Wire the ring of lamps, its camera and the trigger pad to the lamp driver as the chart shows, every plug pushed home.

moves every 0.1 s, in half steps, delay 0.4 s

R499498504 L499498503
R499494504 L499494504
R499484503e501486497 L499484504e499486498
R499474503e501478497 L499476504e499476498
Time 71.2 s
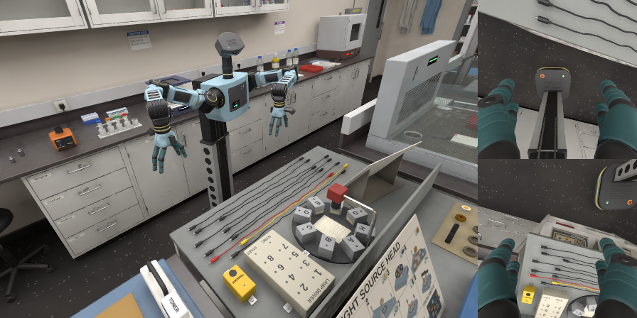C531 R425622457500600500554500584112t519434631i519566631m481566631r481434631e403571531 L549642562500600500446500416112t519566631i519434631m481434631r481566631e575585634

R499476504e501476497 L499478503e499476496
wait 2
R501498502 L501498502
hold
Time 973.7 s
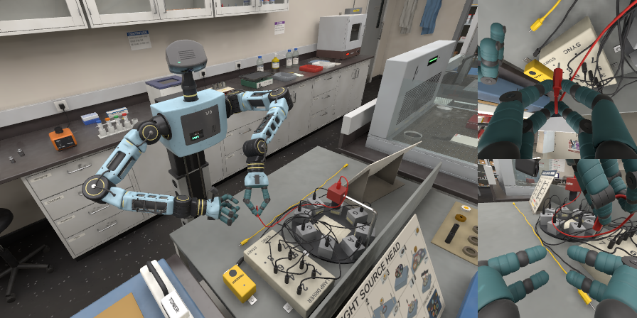C531 R494660424596525513516490402022t519480609i519519609m481519609r481481609e366629424 L510646405499579438600503502006t519511630i519488630m481494632r481504632e541582507

R511490488483484537500 L527530487
R498490482483482537500
R488492477483482537500
R482494472483482537500
R482494470481482538500 L499498504
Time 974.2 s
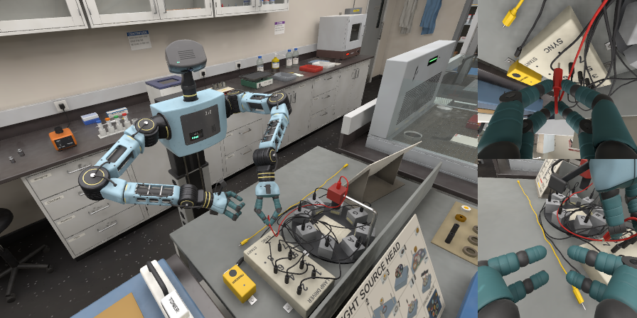C531 R497658424587546517527484405022t519480609i519519609m481519609r481481609e375613413 L519653399500578438600500501006t519511630i519488630m481494632r481504632e540587504

R481494468481482536500
R482496466482484535500
R482496466483484537500
R483494468483484537500
R483494468481482538500
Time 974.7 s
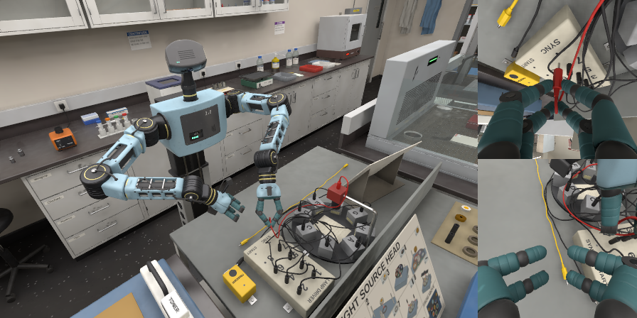C531 R494657417568571520545481413022t519481609i519519609m481519609r481481609e380609410 L520653399501578437600500501006t519511630i519488630m481494632r481504632e540588504

R483496468481482536500
R480500465481482536500
R476508462482484535500
R468520456482484535500
R459538448482484535500e535494497
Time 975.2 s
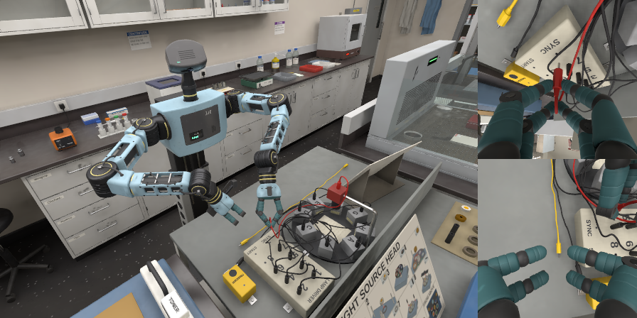C531 R489657409542589516562485423022t519481609i519519609m481519609r481481609e389605407 L520653399501578437600500501006t519511630i519488630m481494632r481504632e540588504

R450554441482486534500e525496498
R445566438484486533500
R450560445486488528500
R470536468
hold
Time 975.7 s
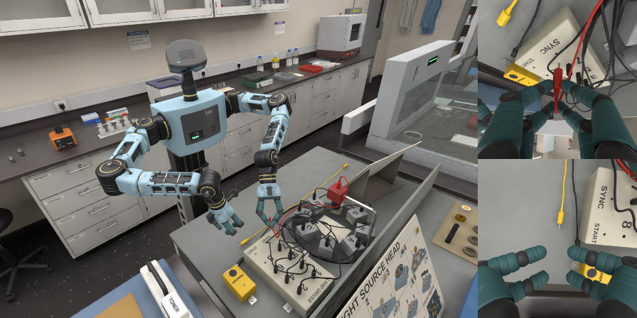C531 R481663396513599506575494434022t519481609i519519609m481519609r481481609e398602406 L520653399501578437600500501006t519511630i519488630m481494632r481504632e540588504

hold
hold
hold
L502510487499500503500
L506522473500500506500
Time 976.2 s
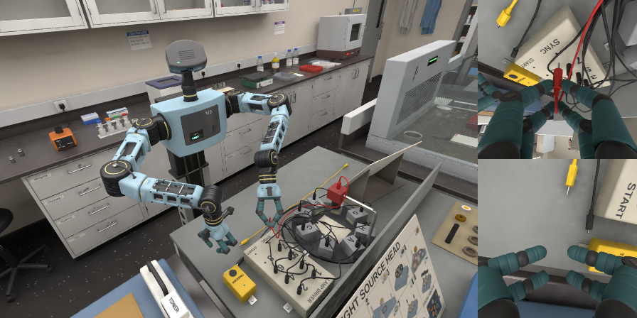C531 R474671388500600501579500439022t519481609i519519609m481519609r481481609e400603406 L520653399501578437600500501006t519511630i519488630m481494632r481504632e540588504

L506528468501500508500
L506528475500500506500
L504526486
L501524496
L499522503498500501500
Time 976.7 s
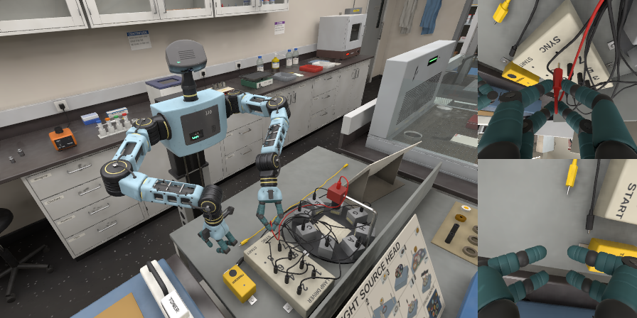C531 R474671389500600500579500439022t519481609i519519609m481519609r481481609e400603406 L520656395499578437600502501006t519511630i519488630m481494632r481504632e539590502

L497518505
L494514506
L492508509
L487504513
L486500513
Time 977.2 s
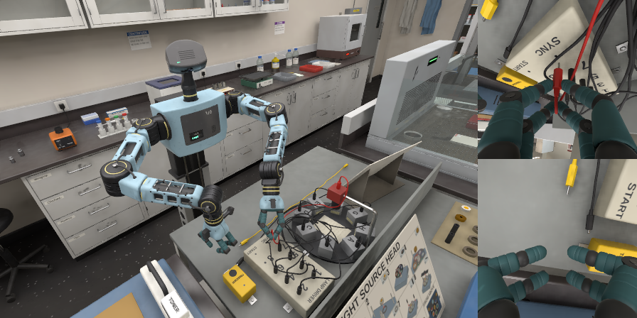C531 R474671389501600500579500439022t519481609i519519609m481519609r481481609e400603406 L521662392497578437600505501006t519511630i519488630m481494632r481504632e536597499

L484498516
R499498503e506502500 L482498517e500488500
L482498517
L482498515
L487498513
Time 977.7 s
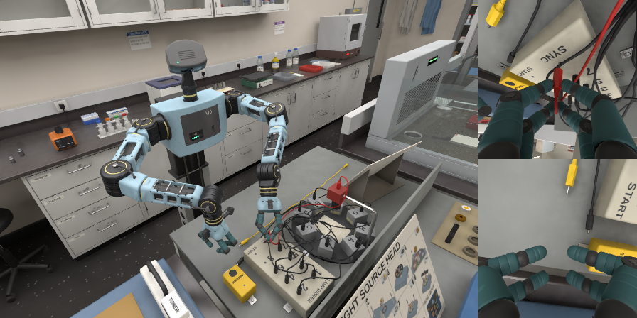C531 R474671389500600500579500439022t519481609i519519609m481519609r481481609e400603406 L518664394497578437600505501006t519511630i519488630m481494632r481504632e536597500

L492496509
L499494504
L506492500
L514490497
L518490496
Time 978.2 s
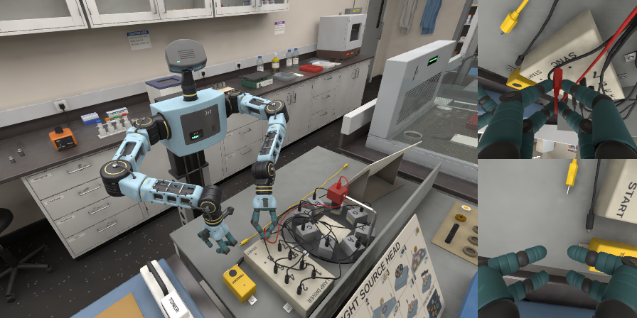C531 R474671388500600500579500439022t519481609i519519609m481519609r481481609e400603406 L515663396497578437600505501006t519511630i519488630m481494632r481504632e537594500

L520488495
L520488495
L515490499
hold
hold
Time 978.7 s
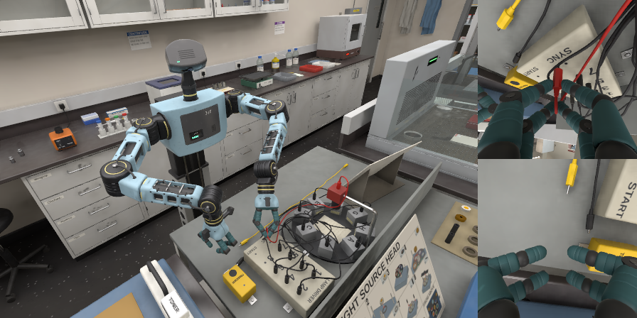C531 R474671388500600500579500439022t519481609i519519609m481519609r481481609e400603406 L517662395497578437600505501006t519511630i519488630m481494632r481504632e537594500

hold
L501506504503500501500
L501512504506500500500
L501514502
L499510498
L499508496
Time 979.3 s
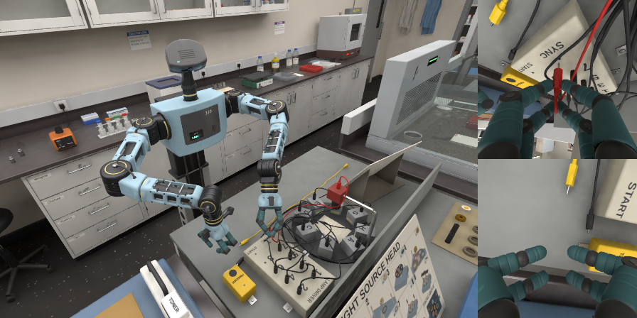C531 R474671388500600500579500439022t519481609i519519609m481519609r481481609e400603406 L520661394497578437600505501006t519511630i519488630m481494632r481504632e537595501

L499506496500498500500
L499504496
L499504496
L499506498
L501506502
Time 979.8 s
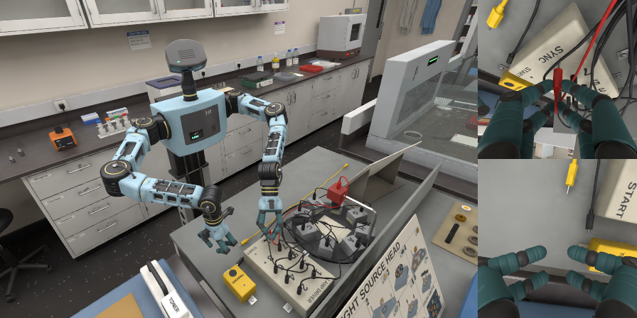C531 R474671388500600500579500439022t519481609i519519609m481519609r481481609e400603406 L520663394497580440600505501006t519511630i519488630m481494632r481504632e536597499

L499506504
L500506506
L500506506
L500506506
hold
